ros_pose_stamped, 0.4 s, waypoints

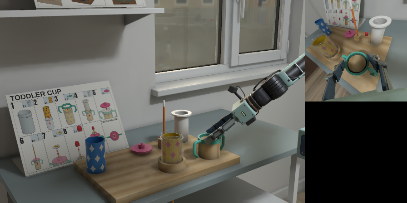R 479 109 909, 57 48 -67, 64 -76 1, 84. Camera -408 983 1362, 79 -55 -25, -58 -82 -2
pose: {position: {x: 0.4793, y: 0.1086, z: 0.9090}, orientation: {x: -0.857, y: -0.315, z: -0.385, w: 0.136}}
gripper: {position: 0.0838}

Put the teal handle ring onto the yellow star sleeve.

pose: {position: {x: 0.4799, y: 0.1171, z: 1.0173}, orientation: {x: -0.857, y: -0.314, z: -0.384, w: 0.137}}
gripper: {position: 0.0807}
